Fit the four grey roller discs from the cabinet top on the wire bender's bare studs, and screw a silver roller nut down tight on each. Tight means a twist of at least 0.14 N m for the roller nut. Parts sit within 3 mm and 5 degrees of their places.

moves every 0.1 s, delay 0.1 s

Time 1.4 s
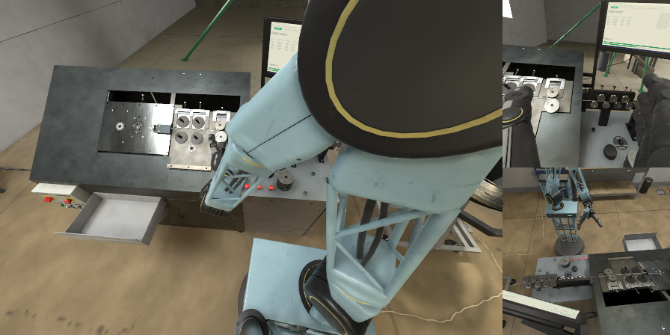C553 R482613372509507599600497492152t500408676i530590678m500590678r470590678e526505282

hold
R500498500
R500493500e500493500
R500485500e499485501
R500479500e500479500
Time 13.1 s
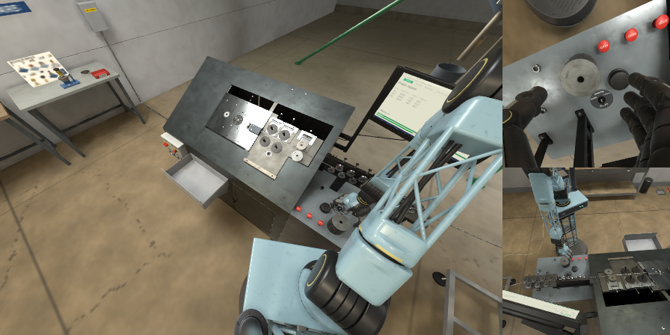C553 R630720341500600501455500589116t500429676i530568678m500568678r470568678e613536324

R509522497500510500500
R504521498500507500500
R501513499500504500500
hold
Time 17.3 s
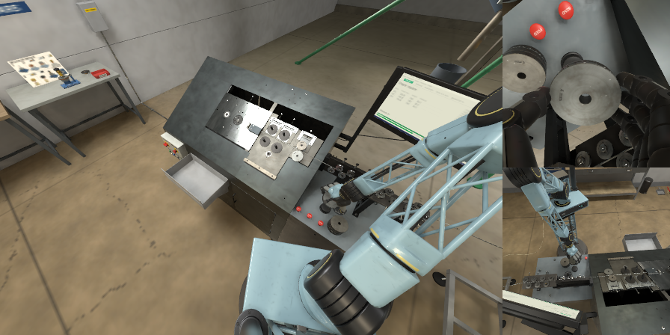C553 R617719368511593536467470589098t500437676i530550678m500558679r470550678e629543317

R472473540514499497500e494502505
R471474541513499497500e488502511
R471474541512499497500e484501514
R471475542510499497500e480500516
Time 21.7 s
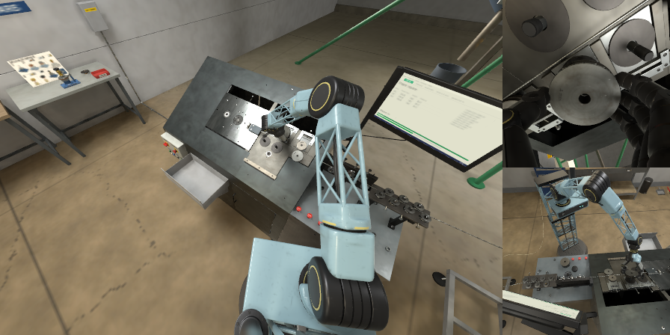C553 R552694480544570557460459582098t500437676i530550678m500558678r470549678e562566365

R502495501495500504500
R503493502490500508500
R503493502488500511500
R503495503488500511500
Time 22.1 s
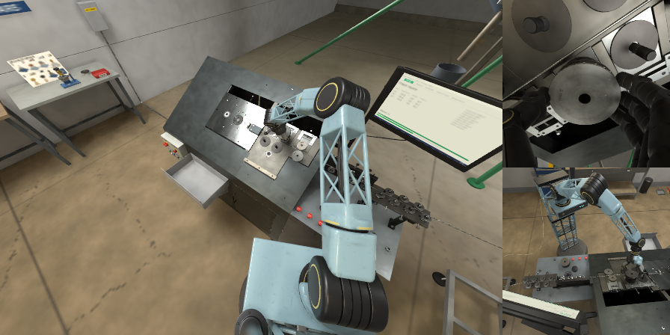C553 R553694481538579549463465586098t500437676i530550678m500558678r470549678e567567365

R501496502492500507500
R500498500
hold
hold
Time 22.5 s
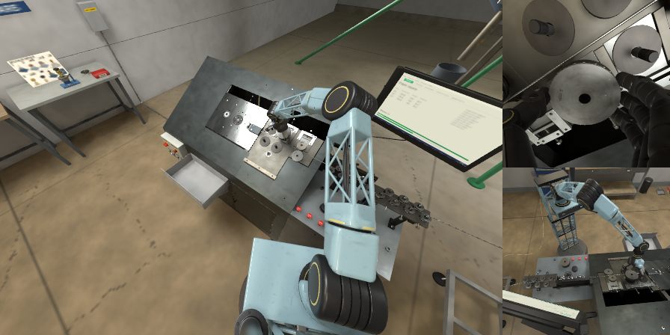C553 R554695482531586540466471589098t500437676i530550678m500558678r470549678e574571366

hold
hold
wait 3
R502501501
R504508504
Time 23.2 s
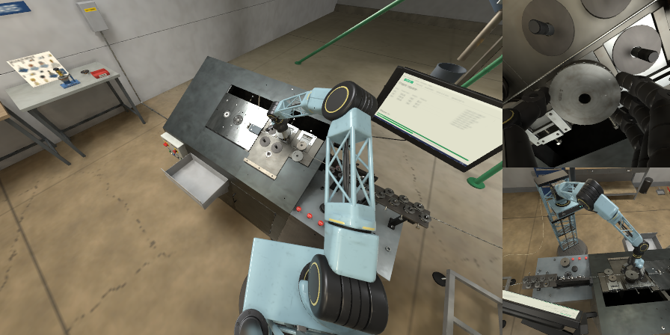C553 R554695482531586541466470589098t500437676i530550678m500558678r470549678e574571366

R506512505
R505511505
R503506503
R502503502
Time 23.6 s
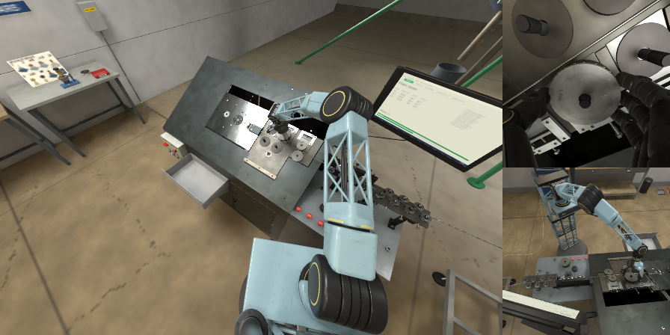C553 R556701484531586540466471589098t500437676i530550678m500558678r470549678e575577368

R501500501
R501499500
hold
hold
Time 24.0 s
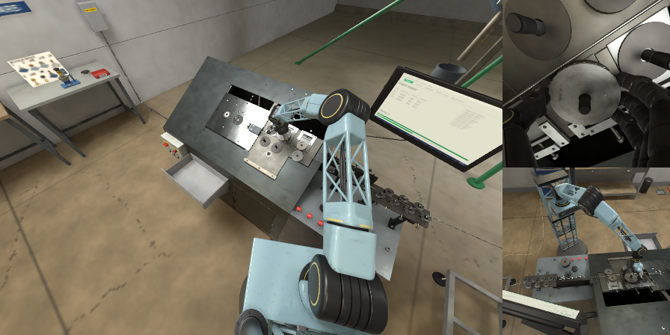C553 R557703486531586541466470589098t500437676i530550678m500558678r470549678e575579370

R501502500t500520500i500491499m500491500r500492500
Rt500507500i500497500m500497500r500497500
R501501500t500499500i500501500m500501500r500501500
hold
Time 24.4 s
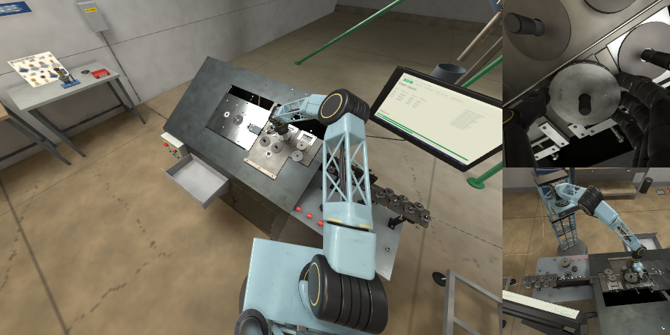C553 R557703486532585542465469588099t500436676i530550678m500558678r470549677e574579370

Ri500501500m500502500r500502500
Rt500501500i500502500r500502500
Rt500499500i500504500m500504500r500504501
Rt500497500i500509500m500507500r500510501
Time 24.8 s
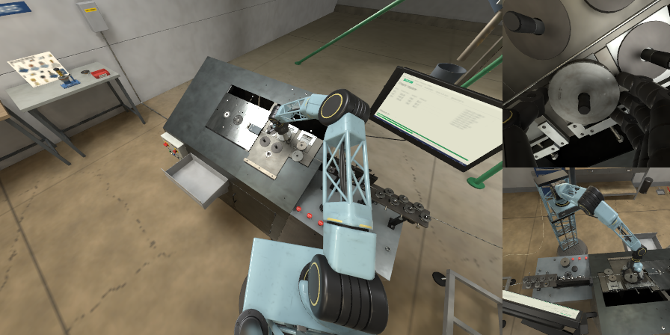C553 R557703486531585542465469589102t500434675i530551678m500559678r470550677e575579370

Ri500510500m500507500r500515501
Ri500507500m500503500r500516500
Rt500501501r500515500
Rt500503501m500500499r500515499
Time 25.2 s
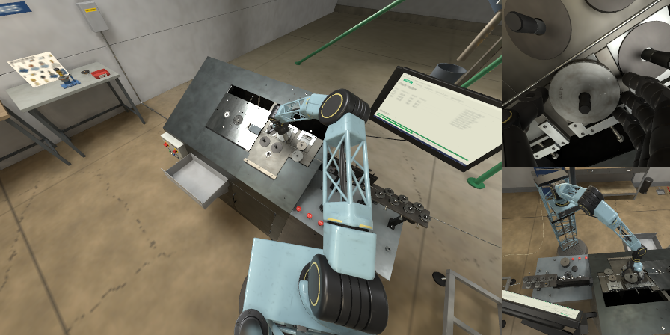C553 R557703486531585541465470589110t500431675i530561678m500565678r470556678e575579370

Rt500504501m500498500r500515499
Rt500503500m500497500r500515499
Rr500516498
R501501501r500516498
Rt500502500r500517498
R501500501
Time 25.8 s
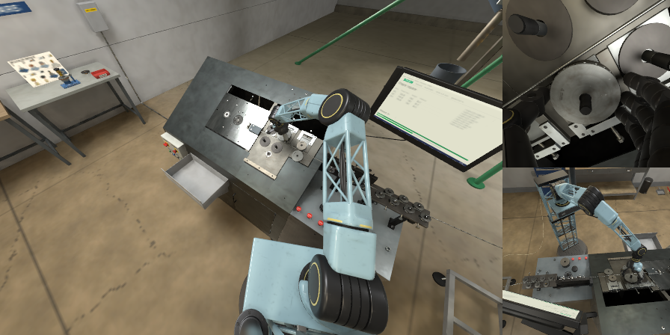C553 R557703486531586541465470589104t500435676i530562678m500562678r470560678e575579370

R501499501r500516498
Rr500516498
hold
hold
R497489496
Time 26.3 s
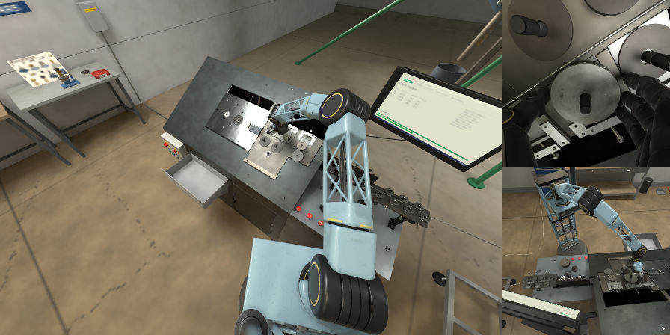C553 R556703486531586541465470589104t500435676i530562678m500562678r470561678e575578370

R493477490t500502500
R493470483504499503500t500502499r500503499
R497472477508498506500t500501500r500490501
R505476471510497507500t500499500r500488501
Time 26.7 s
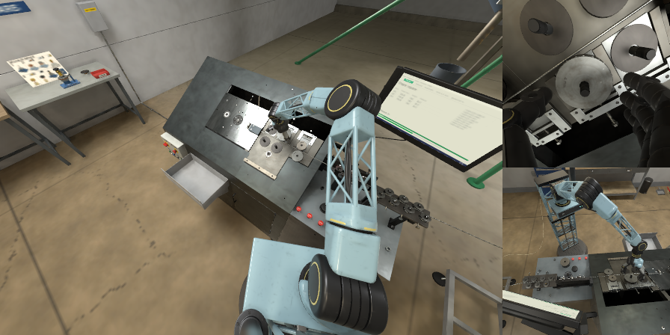C553 R554693481529584545465465587102t500437676i530562678m500562678r470573677e576570365

R512482465511496508500r500491501
R517492459509497507500
R522501455506499504500
R524508455504500502500
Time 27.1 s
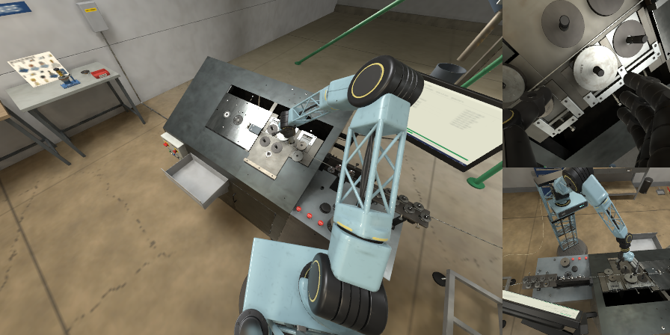C553 R560686466518579559466449579103t500436676i530562678m500562678r470563678e581550353

R526510454503500501500e530489481
R528511453502500500500e536495481
R528511454502501500500
R527512455502501500500
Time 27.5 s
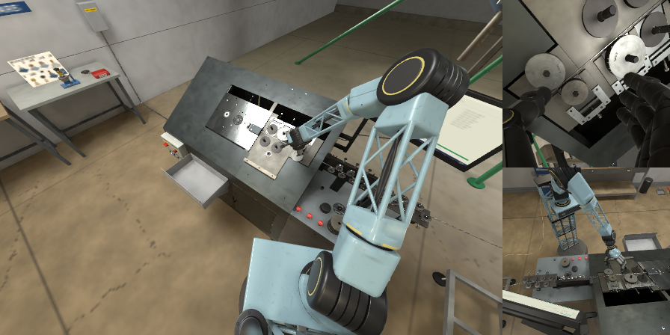C553 R571690446517576563466445576103t500436676i530562678m500562678r470563678e593544344

R526513455502501500500
R527514455e535504484
R528515455e534505483
R528514456e531505482
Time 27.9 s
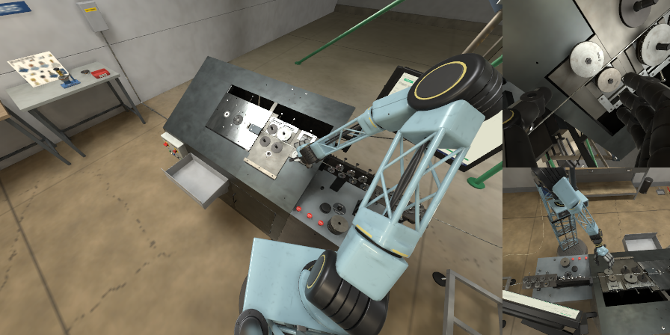C553 R583695426518574565467442575103t500436676i530562678m500562678r470563678e608545337

R527515456499501500500e528504482
R526515455497501501500e526503482
R527516455495501501500e525502480
R527516456494501502500
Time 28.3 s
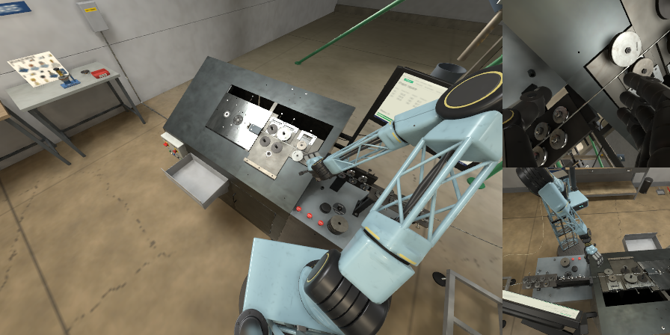C553 R595702407518576563468444577103t500436676i530562678m500562678r470563678e621546329

R526516456493501502500
R525516457492501502500
R525517457490501503500e515497480
R525518457488501504500e511496481
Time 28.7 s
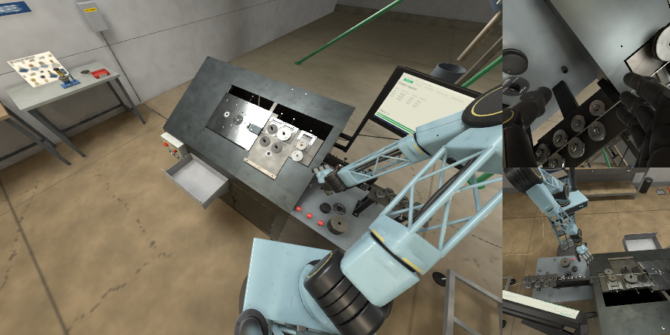C553 R607709388517582554471452582103t500436676i530562678m500562678r470563678e630546320

R526519457487501505500e504493486
R525519458486501505500e497492493
R525519459484501505500e491492501
R525519459484501505500e486493510
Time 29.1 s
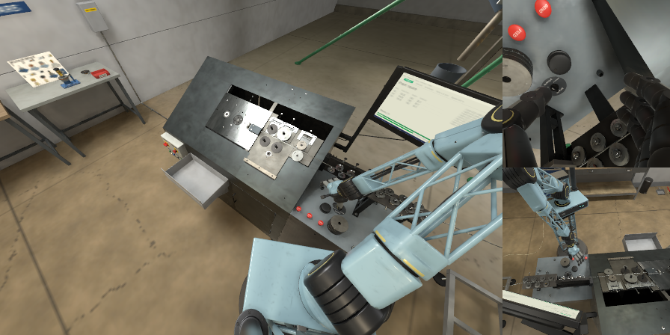C553 R618717369511592537474466591103t500436676i530562678m500562678r470563678e634544313

R525520459484501505500e482497519
R524521461483501505500e479502527
R523521462483501505500e478507533
R520521468486501504500e481513535
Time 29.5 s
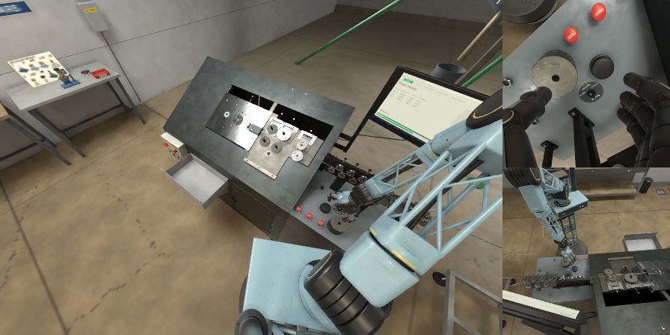C553 R628727351504599515477486596103t500436676i530562678m500562678r470563678e629544318

R516522475489501503500
R510523484492500502500
R505523492
R502517498498500499500
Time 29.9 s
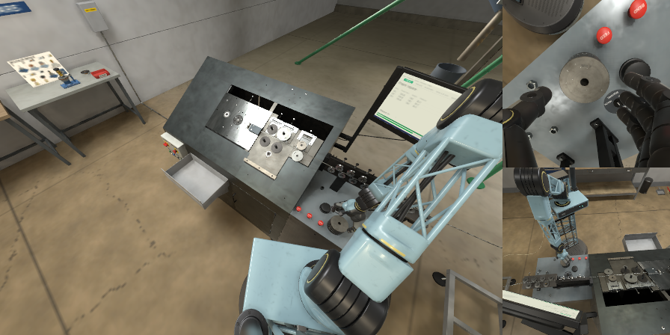C553 R634737340499600501478499597103t500436676i530562678m500562678r470563678e627551328

R501507499
hold
hold
R500500500
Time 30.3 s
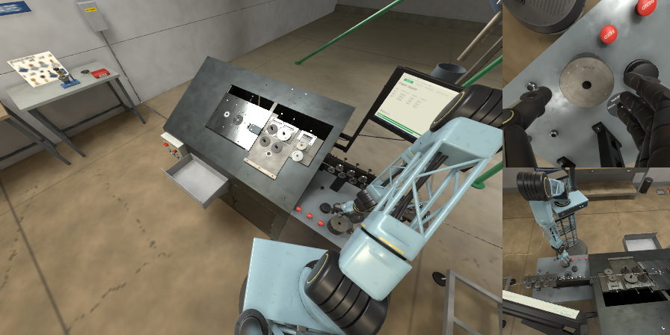C553 R635740340500600500478500598103t500436676i530562678m500562678r470563678e628555331

hold
hold
R500501501
hold
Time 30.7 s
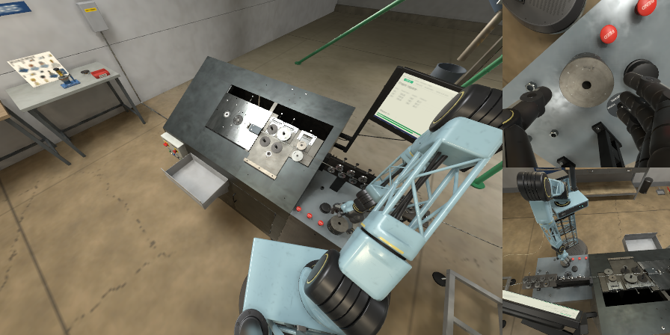C553 R635740340500600500478500598103t500436676i530562678m500562678r470563678e628555332

R500501501
hold
hold
R500509500t500497500i500503500m500503500r500502500
R500518500t500494500i500506500m500506500r500506500
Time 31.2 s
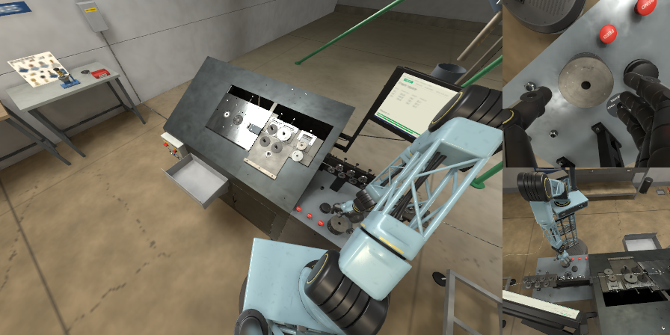C553 R635740341500600500478500598103t500436676i530562678m500562678r470563678e627556332

R500521500t500494500i500506500m500506500
R500519500
R499518499
R500515500
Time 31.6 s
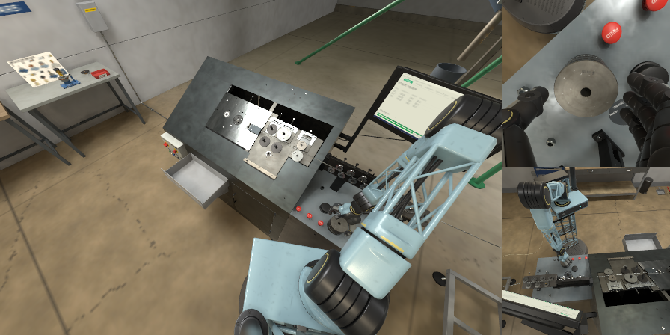C553 R634749341500600500478500598114t500431676i530568678m500568678r470568678e632564334

R501509500
hold
hold
hold
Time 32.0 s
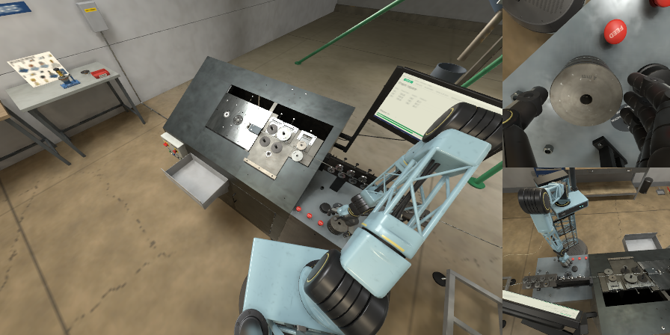C553 R635753340500600500478500598115t500430676i530568678m500568678r470568678e635568334

Rt500504500i500499500m500499500r500498500
Rt500508500i500496500m500495500r500495500
Rt500511500i500492500m500492500r500491500
Rt500510500i500490500m500490500r500489500
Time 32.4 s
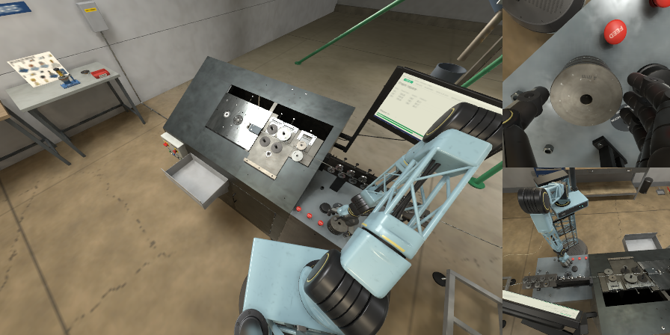C553 R635753340500600500478500598110t500433676i530567678m500567678r470566678e635568334

Rt500501500i500489500m500489500r500489500
Rt500494500i500489500m500501500r500489500
Ri500489500m500501500r500489500
Ri500488500r500500501
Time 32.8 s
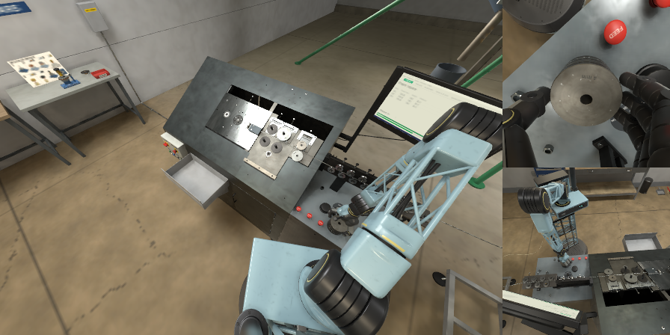C553 R635753341500600500478500598102t500436676i530554678m500561678r470554678e635568334

Rt500506500i500499500m500498500r500498500
Rt500516500i500496499m500493500r500494499
Rt500524499i500491499m500488500r500489499
Rt500524499i500488499m500488500r500488499
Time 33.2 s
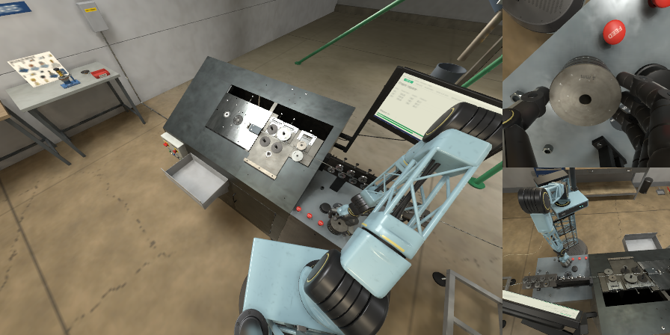C553 R635753341500600500478500598101t500436676i530552678m500560678r470552678e635568334

Rt500525499i500485499m500485500r500485499
Rr500484499
hold
hold
R500485500
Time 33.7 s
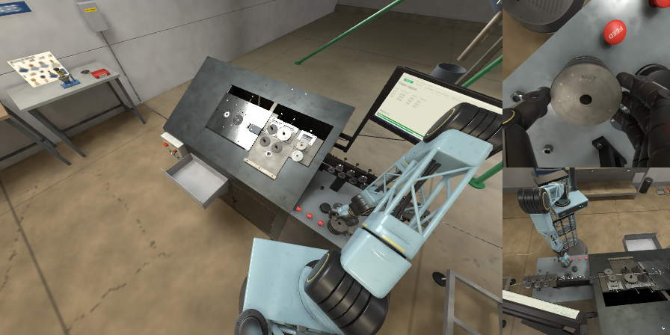C553 R635753341500600500478500597098t500438676i530551678m500560678r470551678e635568334

R499471502
R493459510504500499500t500525498i500487498r500486498
R487451519508500497500
R482455528511500496500
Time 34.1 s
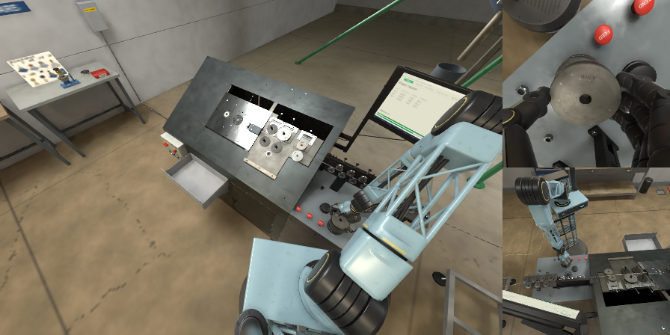C553 R633741343501600504478496597098t500438676i530550678m500559678r470551678e631559331

R477463536514500496500
R474469539516500496500
R475470539516499495500
R474471540516499495500
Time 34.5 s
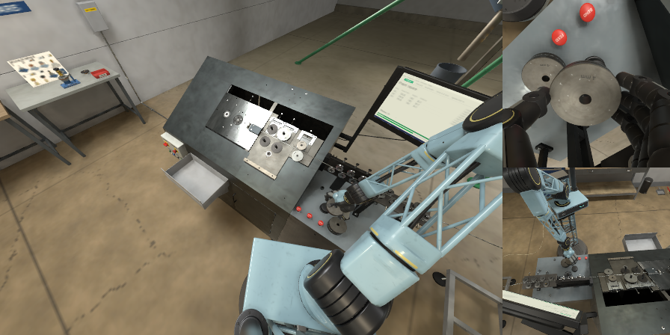C553 R622727359508597524477478595098t500437676i530550678m500559678r470551678e632548319

R473472542517499495500
R472474541516499496500i500488499m500488500r500488499e509508496
R473475541514499496500e502508505
R472475542513500495500e492506513
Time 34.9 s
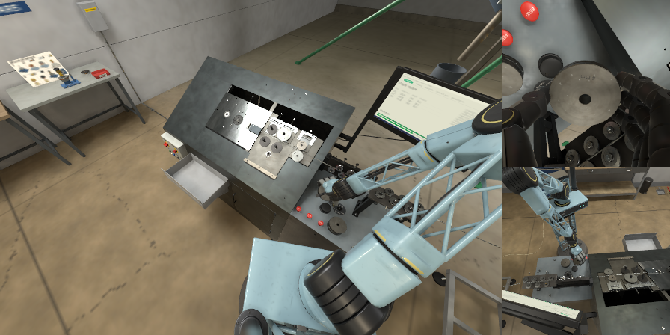C553 R611717377514588545474459588098t500437676i530550678m500558678r470550678e634548316

R470476543511500495500e483504519
R469478542509499496500e477502523
R469478542508499496500e473500525
R469479542507500496500e469499525
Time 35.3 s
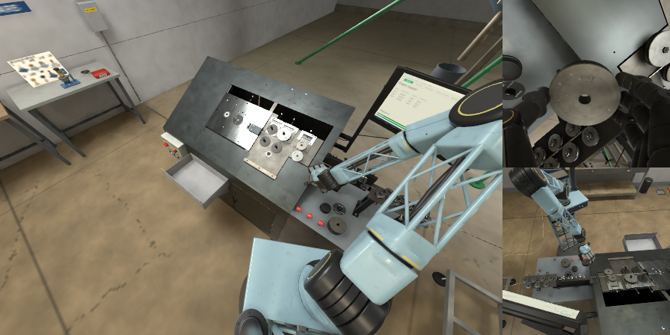C553 R599708396520580557471449581098t500437676i530549678m500558678r470550678e628549324

R468479542506500496500
R468480542504500496500
R468480542503501495500e463498523
R468481542503501495500e464501522
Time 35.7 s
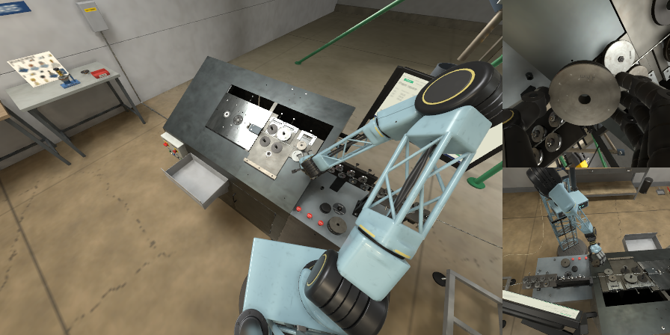C553 R585700415525574562468445577098t500436676i530549678m500558679r470550678e614547335

R467482541502500496500
R466481542501500496500
R466481542500501496500
R466482542499501497500e466504517
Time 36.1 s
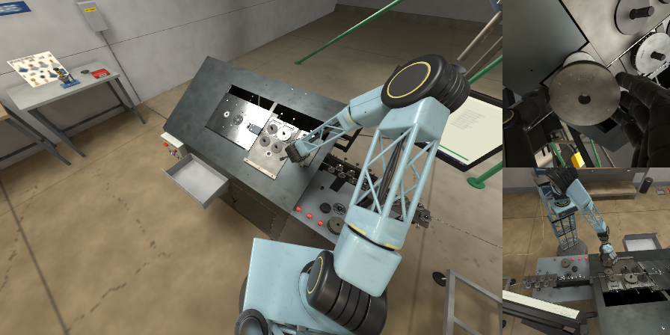C553 R570694433530571563466446577098t500436676i530549678m500558679r470550678e598547344

R466483542499501497500
R467483542499501496500
R466484542499501496500
R466484542499501496500e473517518
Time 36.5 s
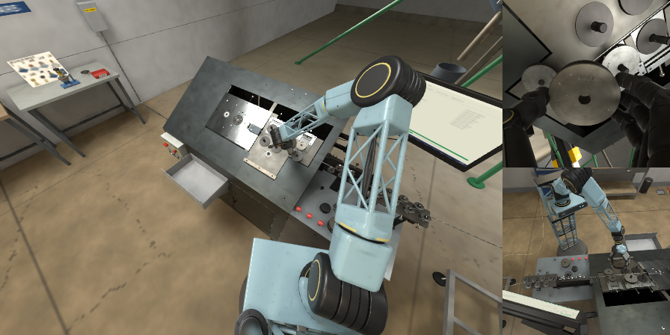C553 R556689452535572561465450579098t500436676i530549678m500558679r470550678e583550352

R468484542499501497500e475520518
R469486543499501497500
R467486543500500497500
R467489542500500496500
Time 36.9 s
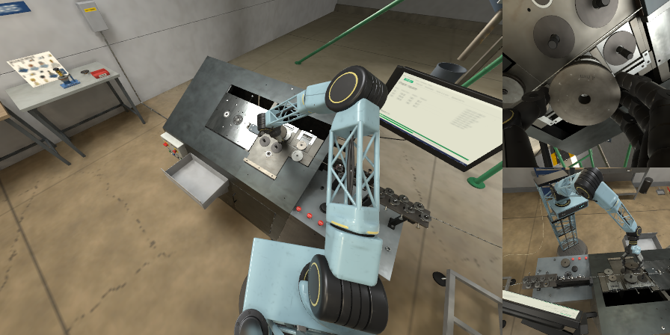C553 R541684471540572557464455582098t500436676i530549678m500558679r470550678e571559360

R471493541500501497500
R478501537500501498500
R486507531501500498500
R494512521
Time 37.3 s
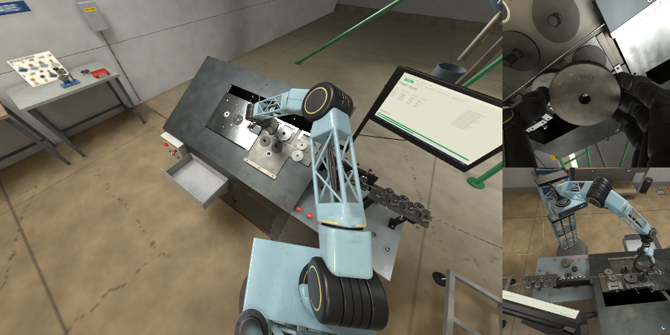C553 R530685488543572555464458583098t500436676i530549678m500558679r470550678e559573368

R500512512
R503506505502499500500
hold
R501495498
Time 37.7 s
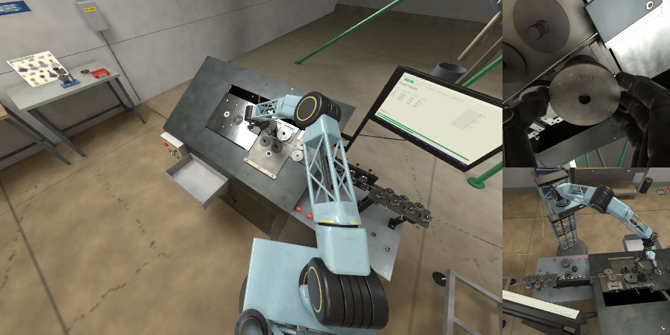C553 R529691494543571556463458583098t500436676i530549678m500558679r470550678e555582372

hold
hold
hold
R501494498
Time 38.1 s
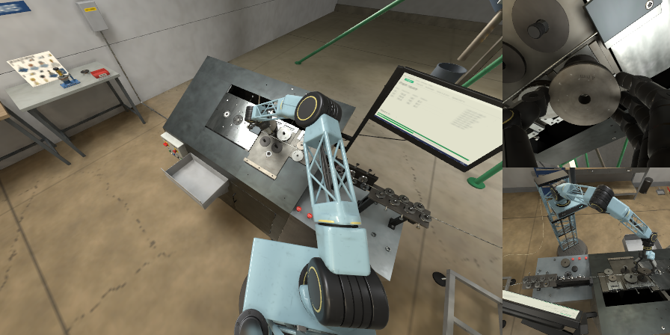C553 R529691493543570556463457582098t500436676i530549678m500558679r470550678e556582372

R501493497
hold
hold
hold
R501502501501500499500
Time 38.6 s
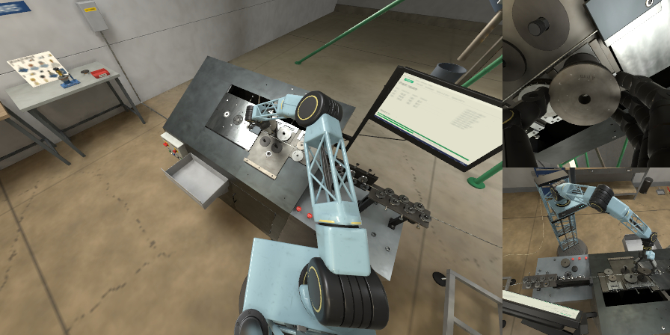C553 R530690493543570556463457582098t500436676i530549678m500558679r470550678e556581372

R503506504502500499500
R502506504
R501501502
R501498500
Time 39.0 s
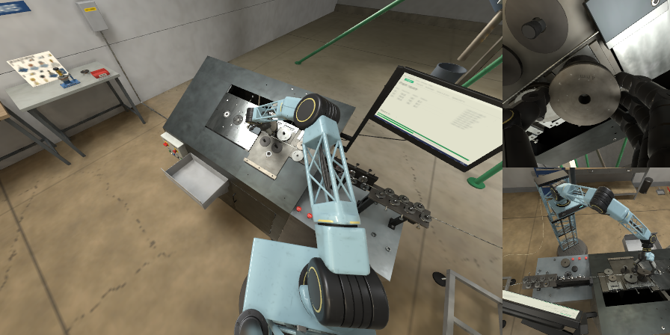C553 R531693495544569557463456582098t500436676i530549678m500558679r470550678e555584372

R501496500
R502496501
R502496501499499500500
R503495501495500504500
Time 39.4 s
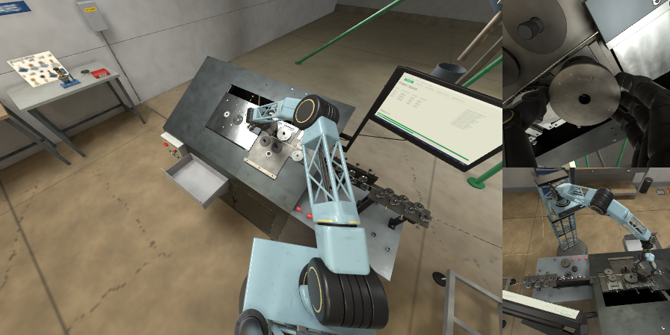C553 R531694496544569557463456582098t500436676i530549678m500558679r470550678e555585373

R503493502490500508500
R504493502487500510500
R503494502488500510500
R502496501493500507500
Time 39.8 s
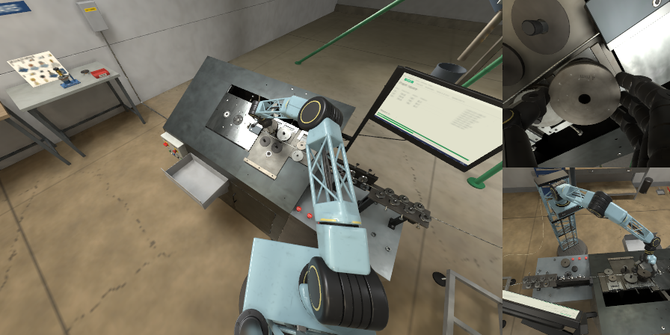C553 R532694497536580547466464587098t500436676i530549678m500558679r470550678e561588374

R501497500
R500497499
hold
R499495498500500500500
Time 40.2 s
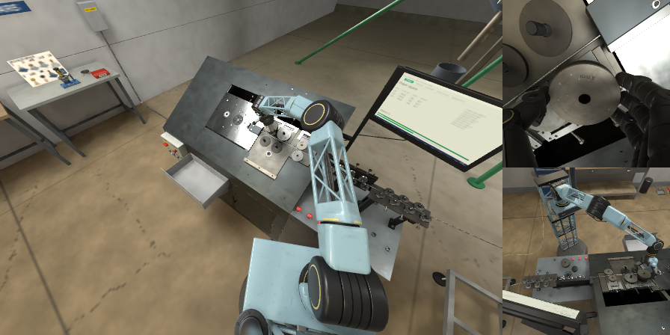C553 R533694498531585542468468589098t500436676i530549678m500558679r470550678e564592375

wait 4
R499495498
hold
hold
hold
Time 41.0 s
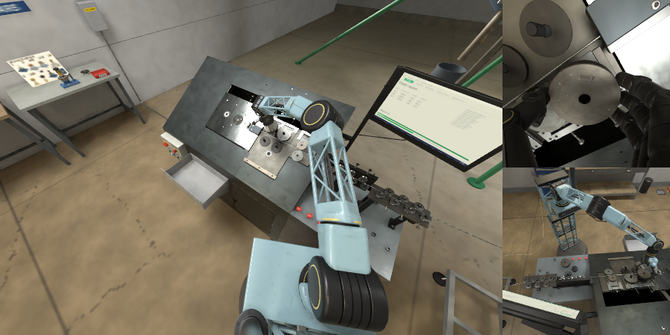C553 R533695498531585542468468589098t500436676i530549678m500558679r470550678e563592375

R502501501
R504508504
R505512505
R505510505
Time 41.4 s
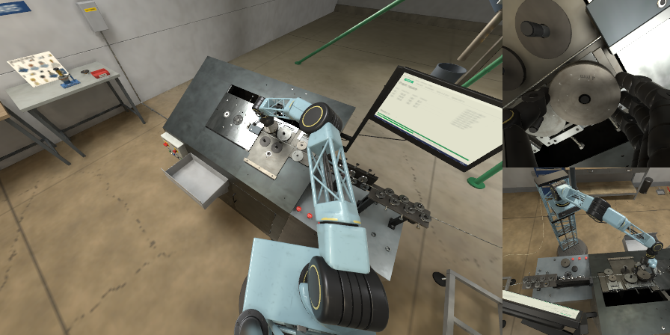C553 R534698499531585541468468589098t500436676i530549678m500558679r470550678e563594375

R504507503
R502503502
R501500501
R500498500
